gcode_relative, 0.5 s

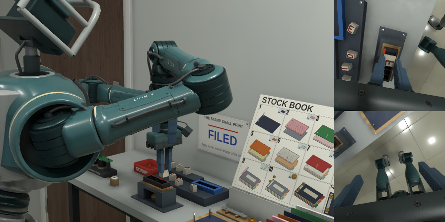R 352 -5 304, 0 0 -100, 0 -100 0, 110. L 436 219 125, 0 0 -100, -93 -37 0, 18. Base. Camera -81 -1192 651, 34 91 -22, 94 -35 1

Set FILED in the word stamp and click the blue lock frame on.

T2 G91 G1 X-2.2 Y1.0 Z-5.9 A0.0 B0.0 C-0.6 S11.0
